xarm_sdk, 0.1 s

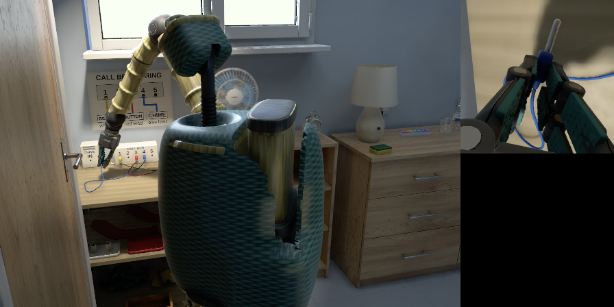R 728 -501 87, 35 4 -94, -91 -21 -35, 13. Base. Camera -283 1027 707, 24 -92 -32, -97 -25 -1
arm.set_servo_cartesian([727.8, -501.5, 87.0, -159.5, -2.2, -78.1])
arm.set_gripper_position(97)
base.move(0.0, 0.0, 0.0)

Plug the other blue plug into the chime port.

arm.set_servo_cartesian([777.9, -517.6, 75.6, -168.0, -4.1, -71.1])
arm.set_gripper_position(0)
base.move(0.1, 0.0, 0.0)
